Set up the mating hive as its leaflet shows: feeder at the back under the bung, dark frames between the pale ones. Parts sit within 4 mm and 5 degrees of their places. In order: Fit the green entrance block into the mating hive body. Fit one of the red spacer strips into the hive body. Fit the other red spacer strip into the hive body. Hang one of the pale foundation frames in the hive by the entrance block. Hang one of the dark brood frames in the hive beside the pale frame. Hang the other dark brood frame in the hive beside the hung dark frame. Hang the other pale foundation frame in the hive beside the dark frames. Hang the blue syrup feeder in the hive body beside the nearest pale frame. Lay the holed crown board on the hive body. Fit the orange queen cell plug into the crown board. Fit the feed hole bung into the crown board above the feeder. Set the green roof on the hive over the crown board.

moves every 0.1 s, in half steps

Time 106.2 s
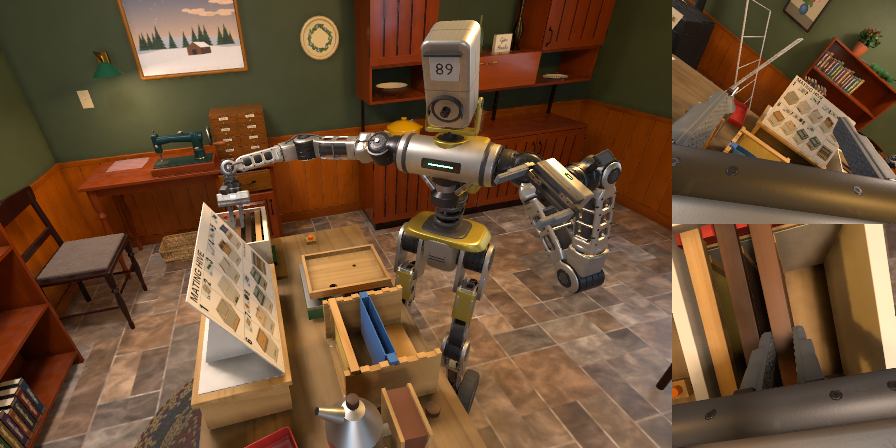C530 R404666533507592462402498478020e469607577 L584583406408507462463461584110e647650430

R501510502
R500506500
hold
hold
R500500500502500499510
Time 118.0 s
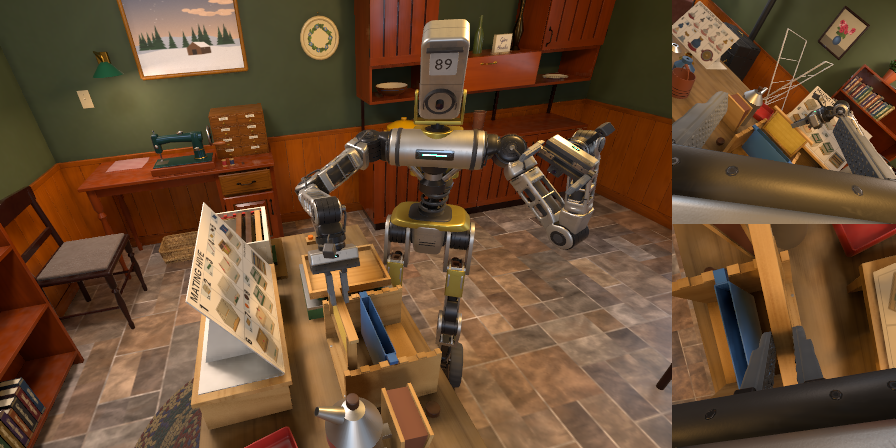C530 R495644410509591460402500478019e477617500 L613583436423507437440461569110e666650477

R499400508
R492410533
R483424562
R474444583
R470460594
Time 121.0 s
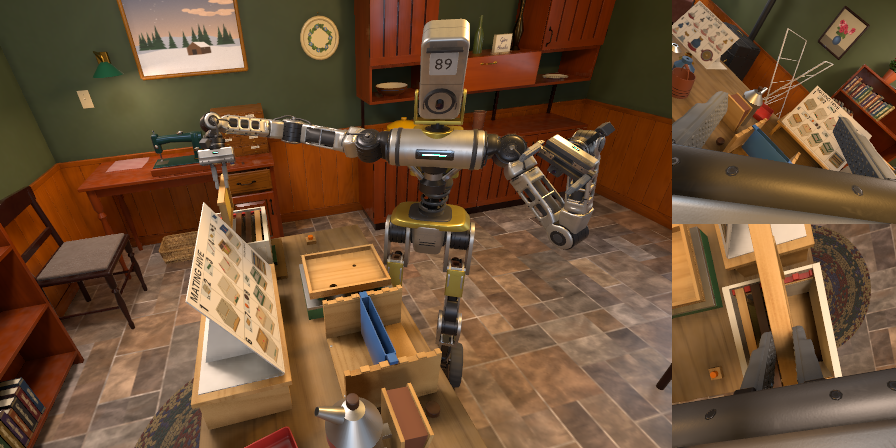C530 R398625530509591460402500479019e457593582 L613583436423507437440461569110e666650477

R460534517
R482520506
hold
hold
R500500500
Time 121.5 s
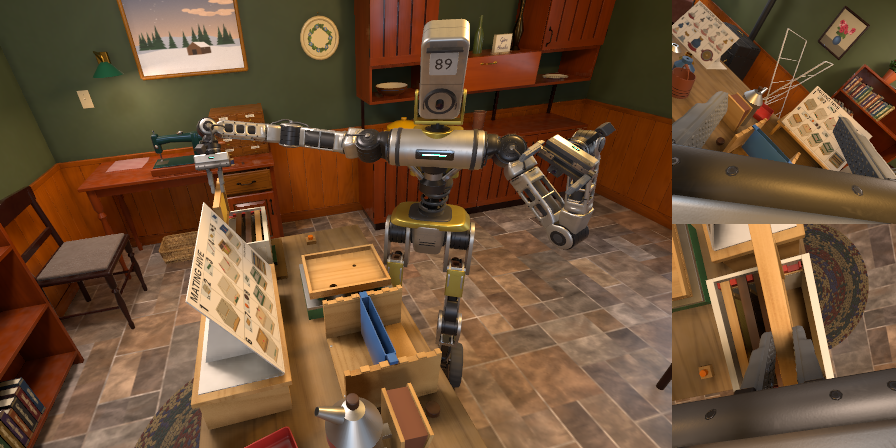C530 R394628532508592460402500480019e455595578 L613583436423507437440461569110e666650477

R500504500
R499522498
R499542498
R500564500
R501578502
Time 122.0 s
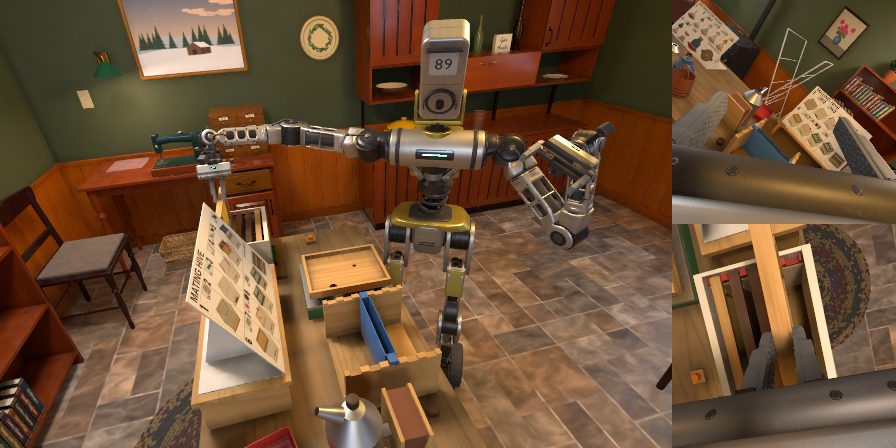C530 R394639531508591460402500480019e456595580 L613583436423507437440461569110e666650477

R500582500
R500578500
R503566500500498500500
R507552502
R508540501
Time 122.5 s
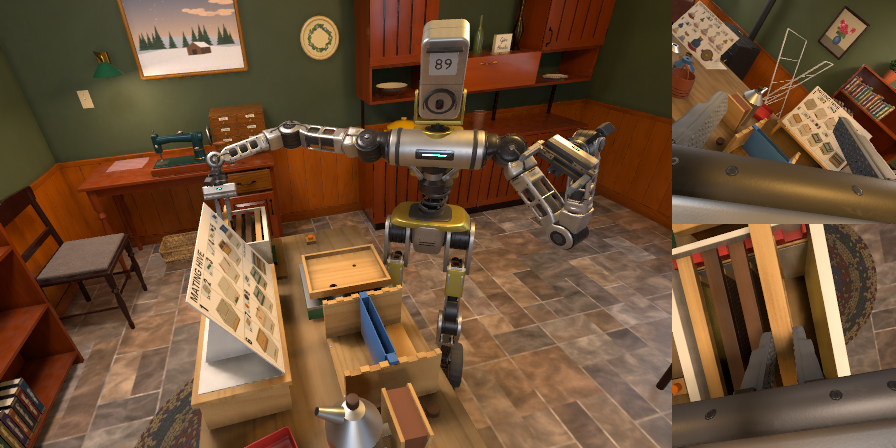C530 R395658532509591460402500479019e456596580 L613583436423507437440461569110e666650477

R507532502
R504518502
hold
hold
hold
R500504500
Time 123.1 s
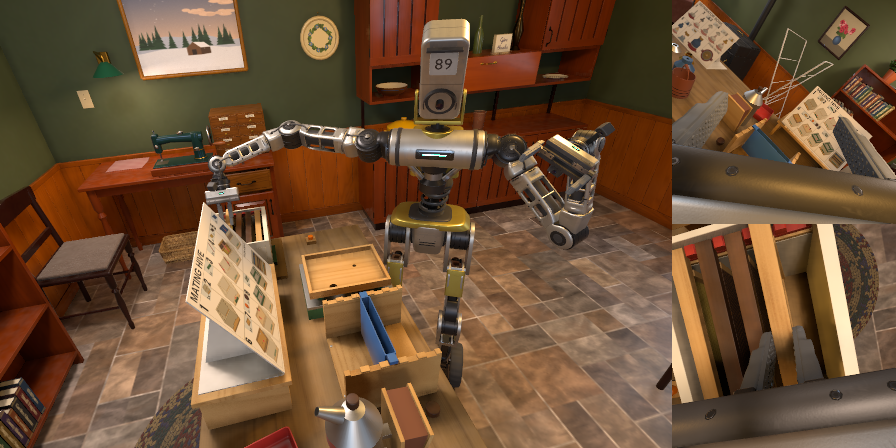C530 R396661532509591460402500479019e456596580 L613583436423507437440461569110e666650477

R500508500
R500510500
R500510500
R500512500
R499512498
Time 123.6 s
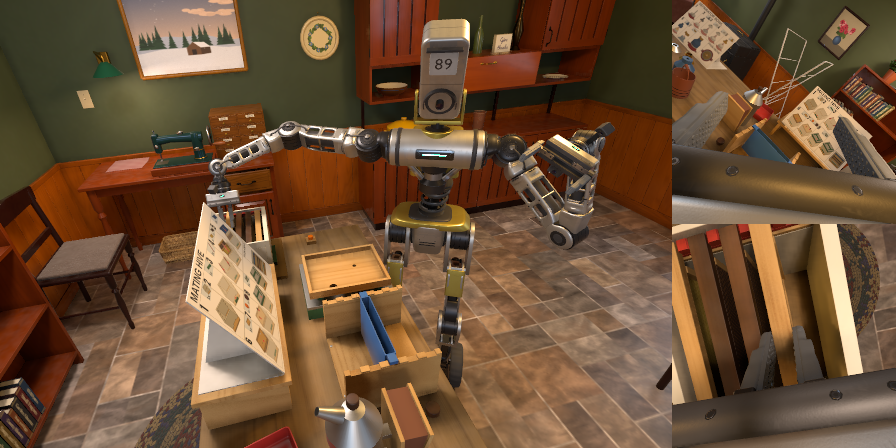C530 R396664532509591460402500479019e456596580 L613583436423507437440461569110e666650477

R499510498
R502510499
R501510502
R500508500
R500504500
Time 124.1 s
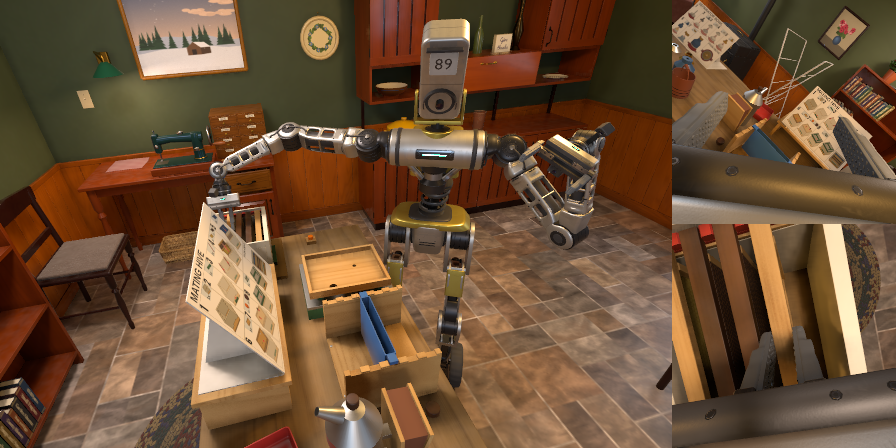C530 R396667532509591460402500479019e456597579 L613583436423507437440461569110e666650477

hold
R500500500501500502500
R500500500
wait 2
R500500500500500500510
R500500500500500500504
hold
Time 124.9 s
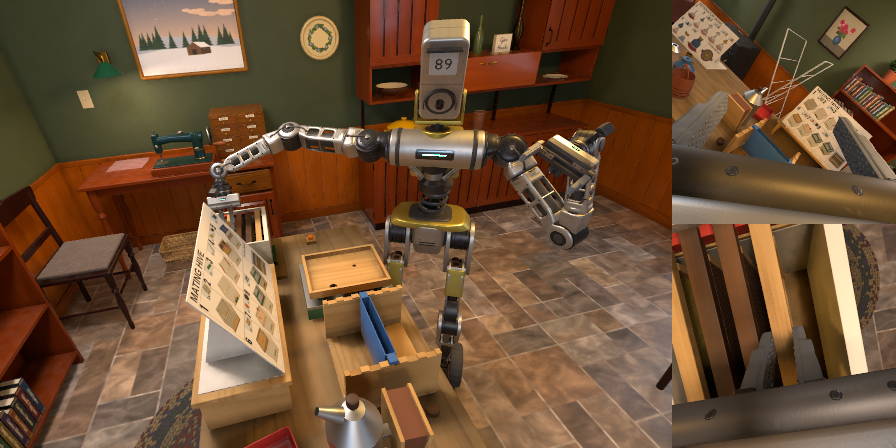C530 R396667531508591460402500479019e456597579 L613583436423507437440461569110e666650477

hold
hold
hold
hold
hold
R500476500
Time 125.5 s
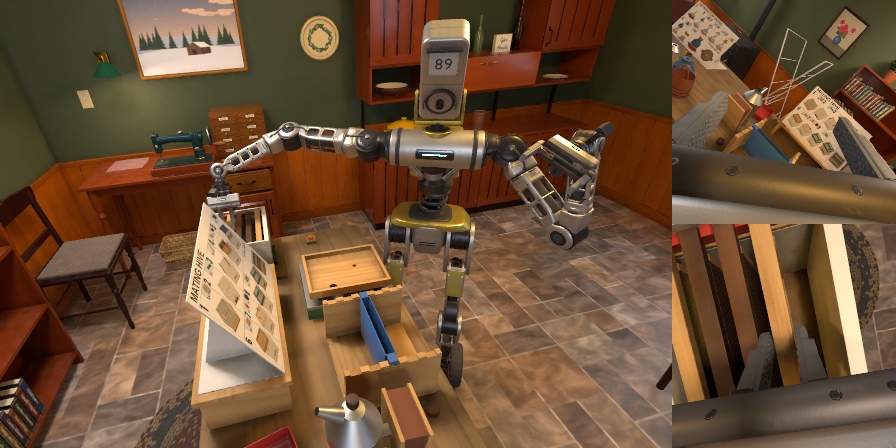C530 R396666531508591460402500479023e456597579 L613583436423507437440461569110e666650477

R505454496
R524448478e510486525
R547456456
R564470438501500502500
R574484429502502503500
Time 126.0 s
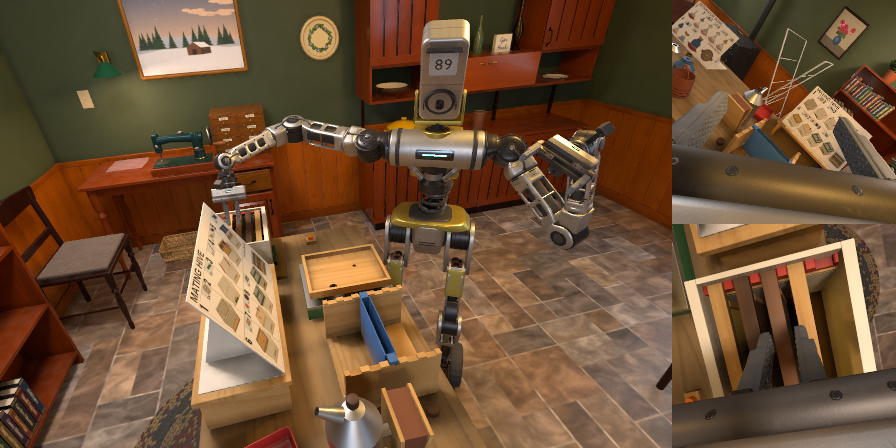C530 R407655521507592461402498479023e459592585 L613583436423507437440461569110e666650477

R579492425505502506500
R579494425504502509497
R579496425505502511500
R579498425505502511500
R578500423504502512500
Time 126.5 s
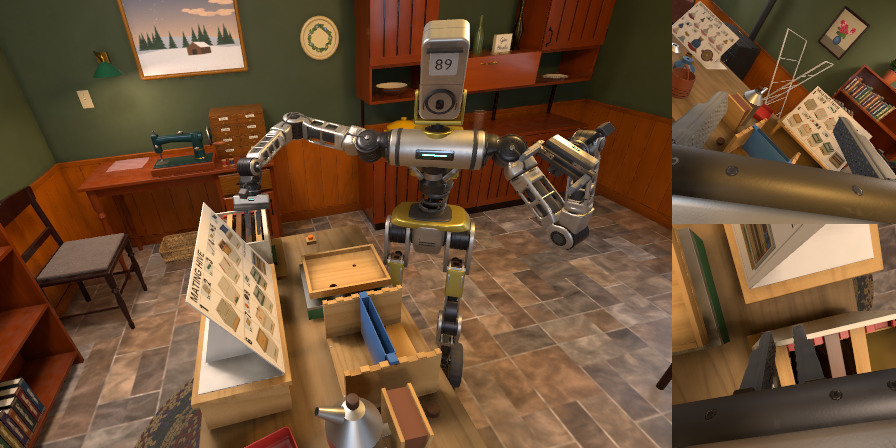C530 R428654501497594466402490481020e459589585 L613583436423507437440461569110e666650477

R578500423502502513500
R578500423503502510500
R578502423501502509500
R579504422499502506500
R581504424497500502497
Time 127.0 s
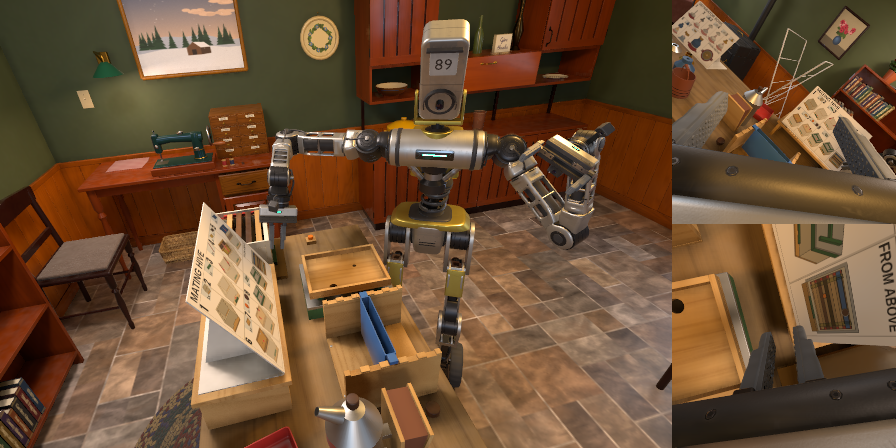C530 R450655480488594467403482482019e453601572 L613583436423507437440461569110e666650477

R582502423496500498500e488562419
R582502423496500495500
R584504422497498492500
R585506423497498490500
R583506424496498488500
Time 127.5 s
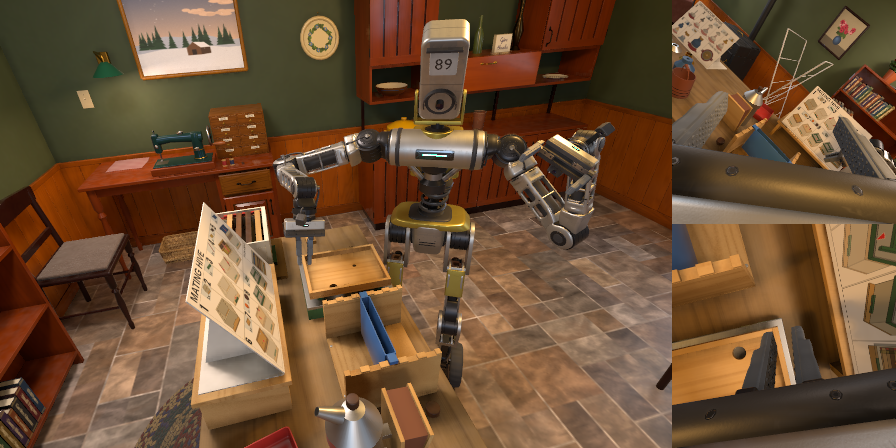C530 R473656458495593464403487481017e453617548 L613583436423507437440461569110e666650477

R583506424496498488500
R584506422499498488500
R585508423499496488500
R583508424499496488500
R582510426499498491500
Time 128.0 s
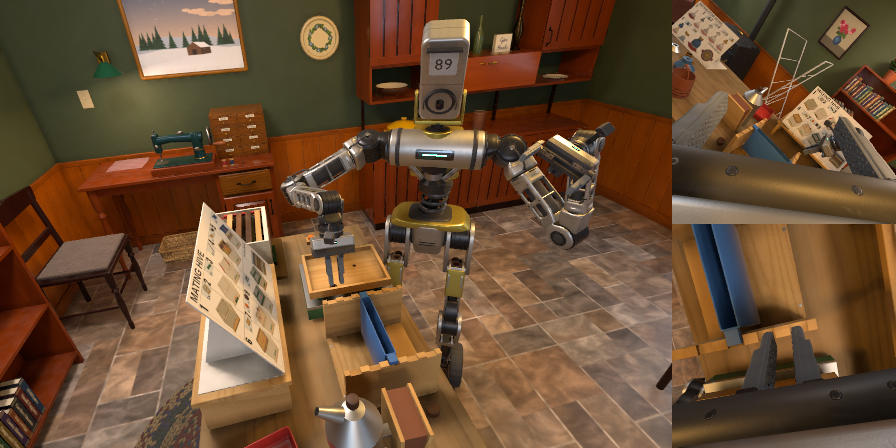C530 R495658438506593463402498479017e462626523 L613583436423507437439461569110e666650477

R583512424501500494500
R582514423499500496500
R579518425
R574524431
R557524446500500500500
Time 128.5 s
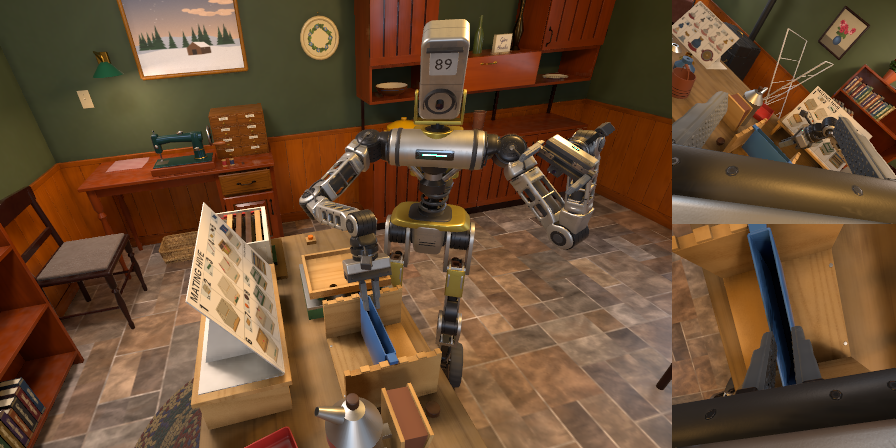C530 R517663418508593464402500479017e479628502 L613583436423507437439461569110e666650477

R538522465
R517512483
R504504495
hold
hold
R501512502499498498500
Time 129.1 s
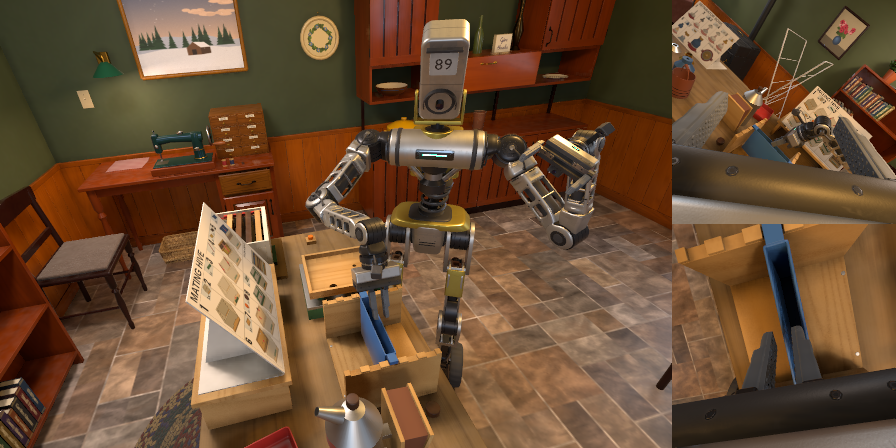C530 R520665415508593464402500479017e485628498 L613583436423507437440461569110e666650477

R501522504
R500526503498498501500
R500524500
R500514500500500500500
hold
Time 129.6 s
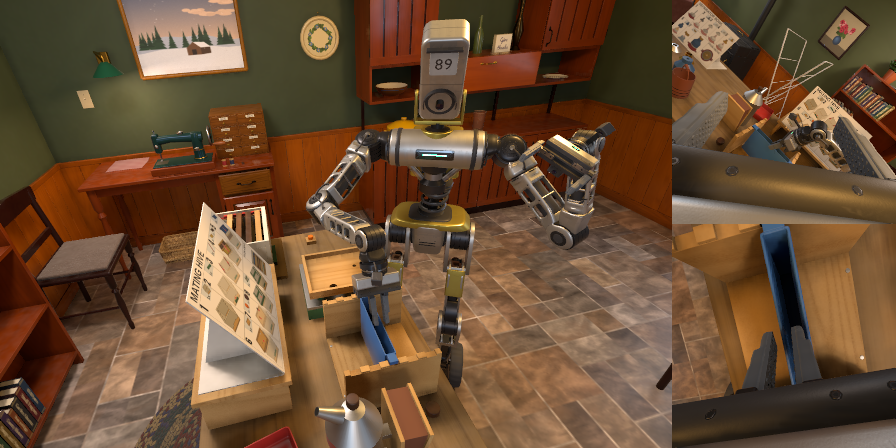C530 R521671415509593463403500477017e484631499 L613583436423507437440461569110e666650477

hold
R500500500500500500483
hold
hold
hold
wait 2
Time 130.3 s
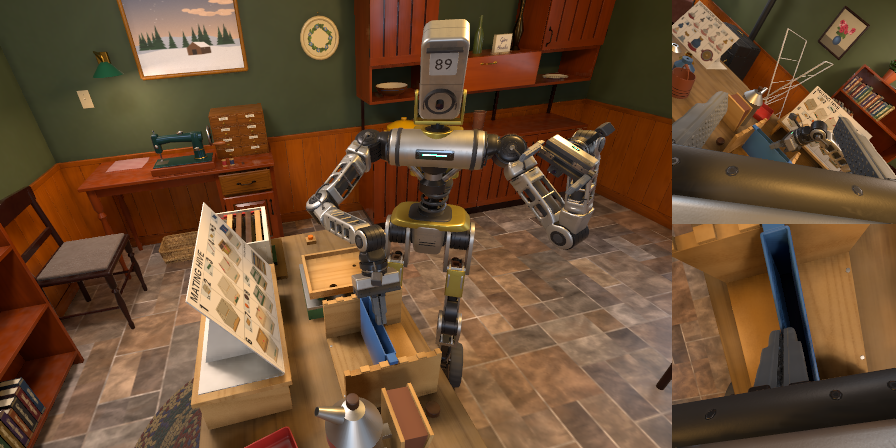C530 R521671415509593463403500477002e484631499 L613583436423507437440461569110e666650477

R500484500
R500462500
R500432500
R500412500
R500398500
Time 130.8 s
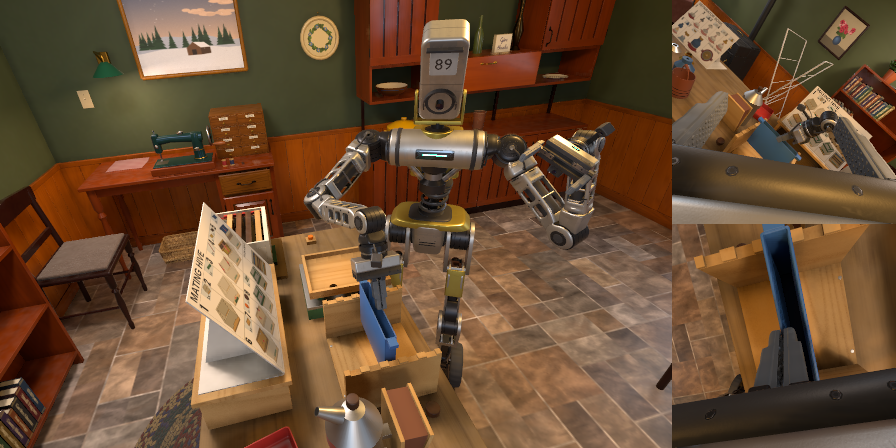C530 R520655415509593463403500478002e484625497 L613583436423507437440461569110e666650477

R500394500
R498396501
R493404508
R475422530
R454440556
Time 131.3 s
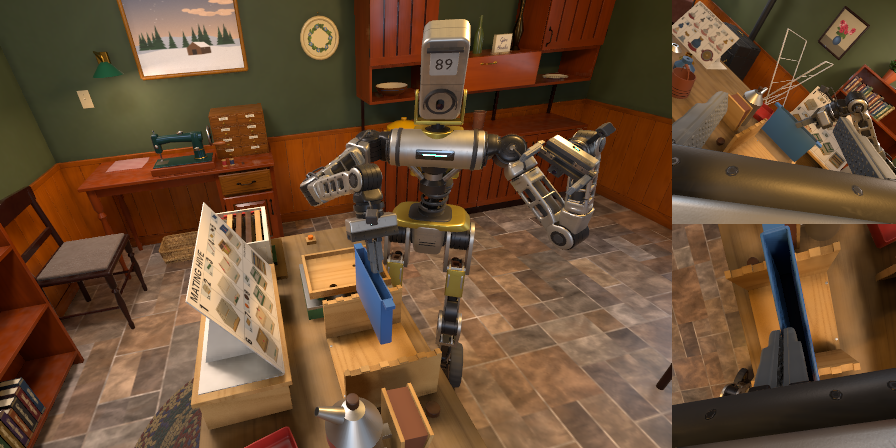C530 R517630420509593463403500478002e482612495 L613583435423507437440461569110e666650477

R439456572
R433464578
R430470581e435488570
R428472582e434482580
R427474583
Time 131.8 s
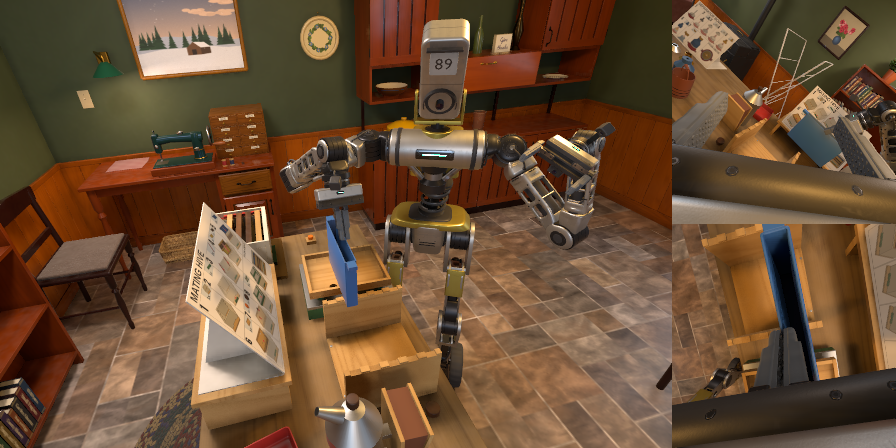C530 R498621441509592463403500478002e465609512 L613583436423507437440461569110e666650477

R427476580e448482588
R427478580e454478590
R426478581e463482591
R426480581e471488593
R424482580
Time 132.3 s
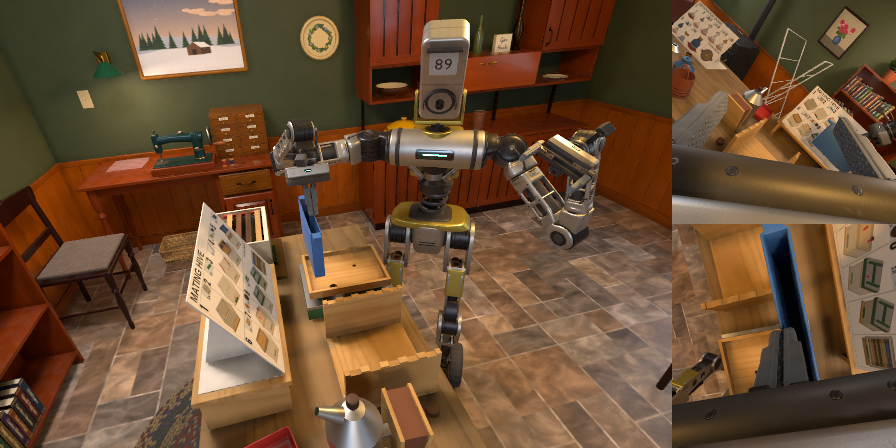C530 R478615463509592463403501477002e453605537 L613583436423507437440461569110e666650477

R424484580501502502500
R424484580
R423484578
R421484578
R421488578
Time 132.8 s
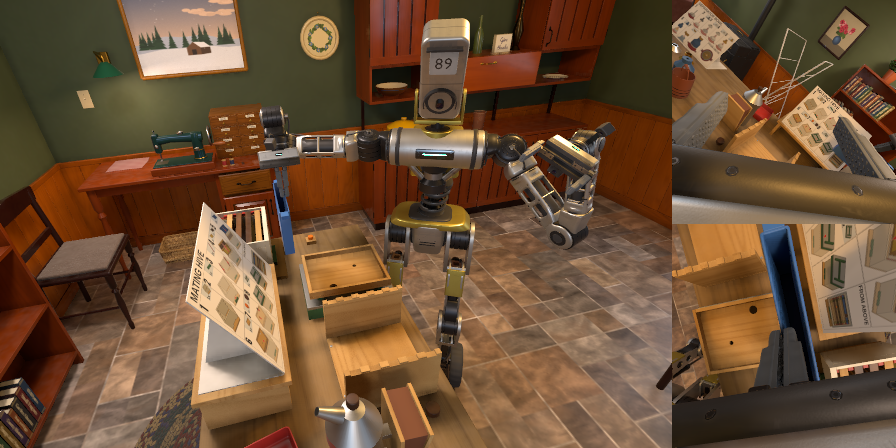C530 R457611484508593463402500478002e452601562 L613583436423507437440461569110e666650477

R422488577
R421490575
R419492576500502500500
R418496574
R417498573e513496535
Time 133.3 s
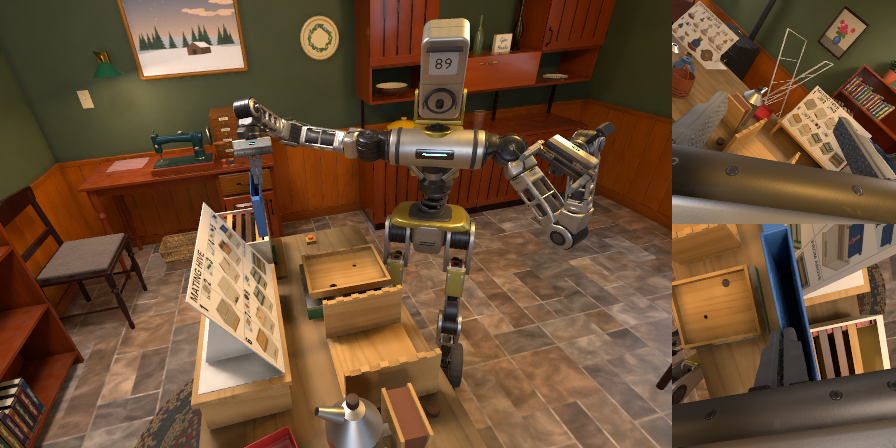C530 R435609505509593463402501479002e456595581 L613583436423507437440461569110e666650477

R416502571e509498523
R415504570
R413510568
R414516565
R411524558501502502500
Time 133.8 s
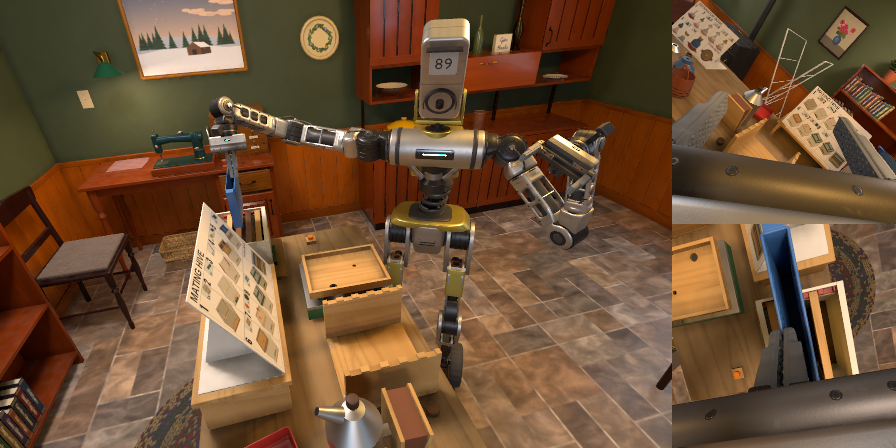C530 R412612524508592463402501479002e458595584 L613583436423507437440461569110e666650477

R411534550
R415552537
R425564523
R444560508
R464546499
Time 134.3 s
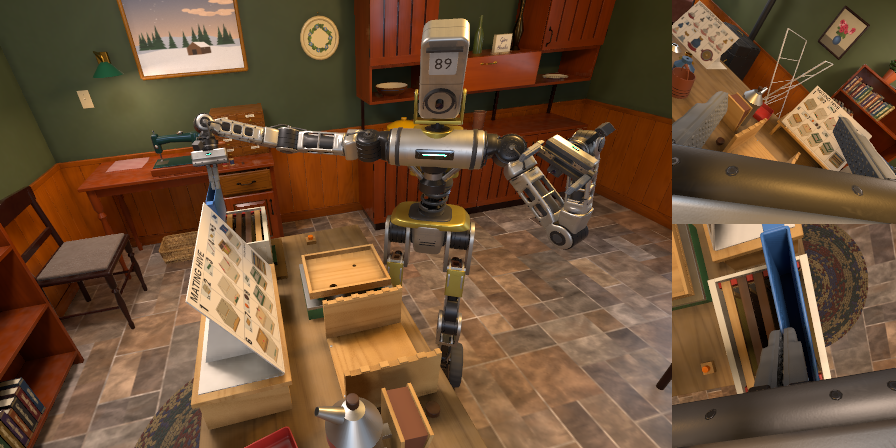C530 R392626531508593463402501480002e453598572 L613583436423507437440461569110e666650477

R482524496
hold
hold
hold
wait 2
R500520500
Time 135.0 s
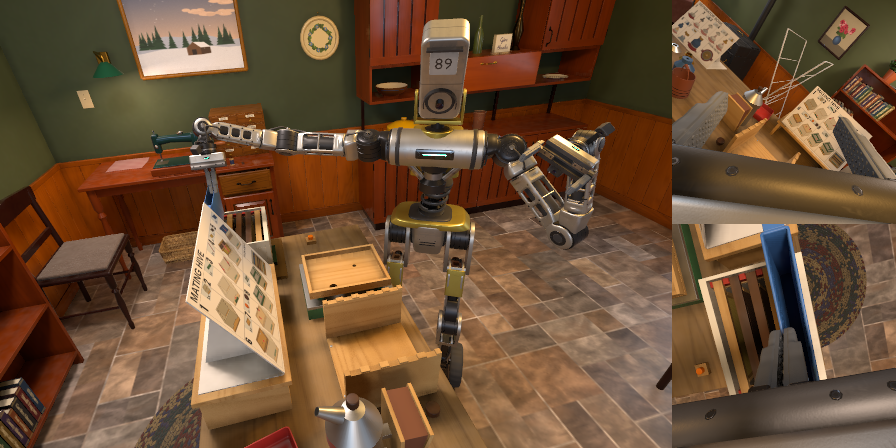C530 R391628531508593463402500480002e453599569 L613583436423507437440461569110e666650477

R500544500
R500564500500498500500
R502576499
R502582499
R500578500
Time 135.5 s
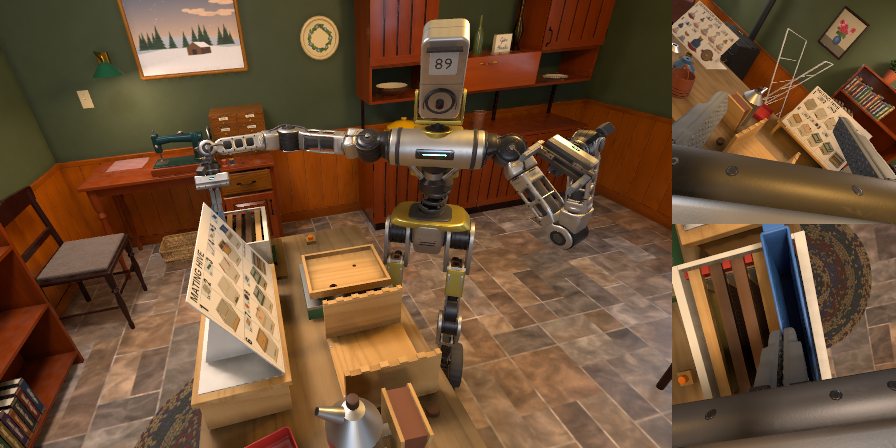C530 R391648530508593463402500479002e454598575 L613583436423507437440461569110e666650477

R498564501
R497550500
R497540500
R497532500
R497518500
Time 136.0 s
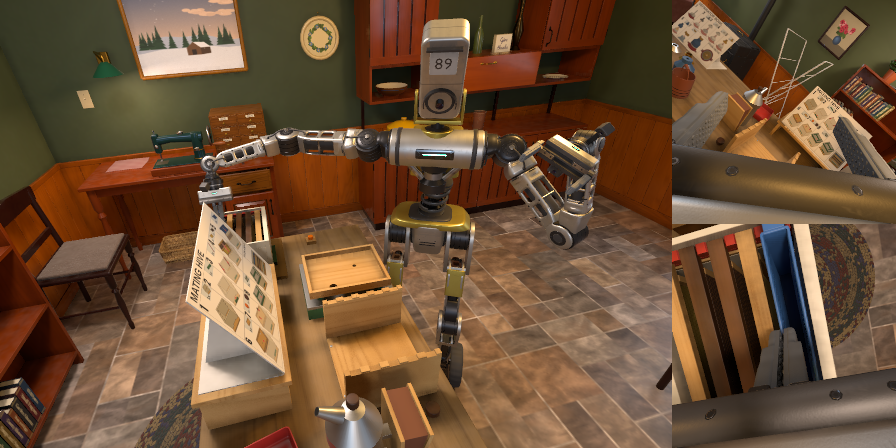C530 R390660530508593463402500479002e454600574 L613583436423507437440461569110e666650477

hold
hold
hold
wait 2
R500504500
R500508500
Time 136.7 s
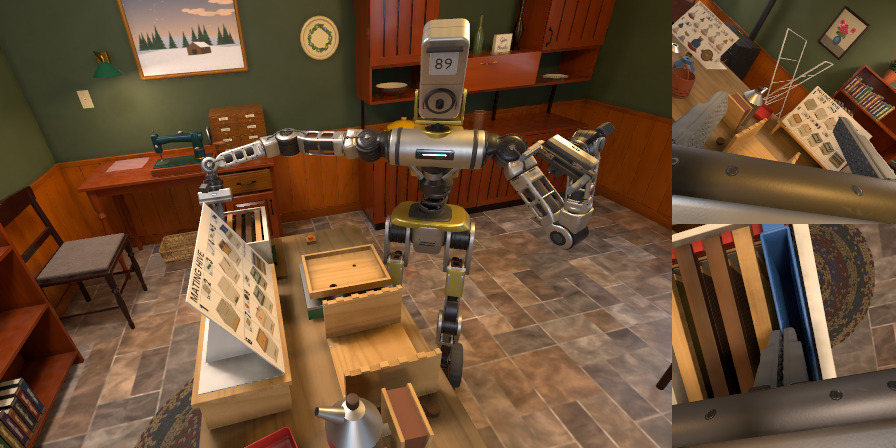C530 R390661530508593463402500479002e454601573 L613583436423507437440461569110e666650477

R500510500
R500510500
R500510500
R500510500
R500512500
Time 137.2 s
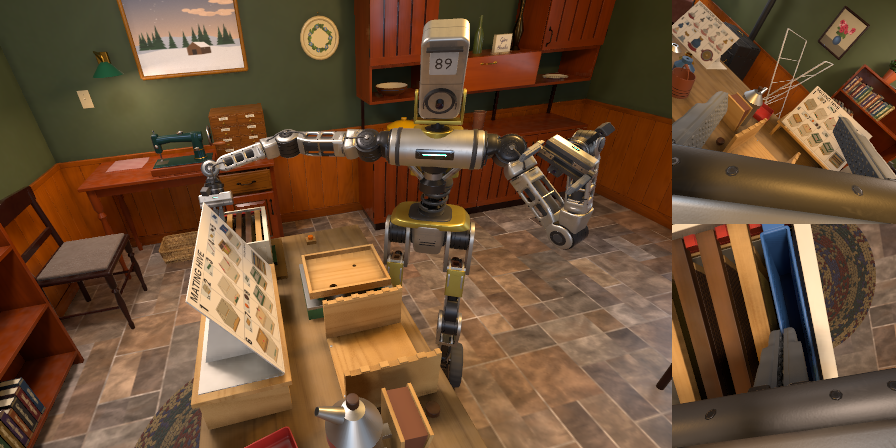C530 R390664530508593463402500479002e453601572 L613583436423507437440461569110e666650477

R500512500499502498500
R500510500
R500508500500500500500
hold
R500500500
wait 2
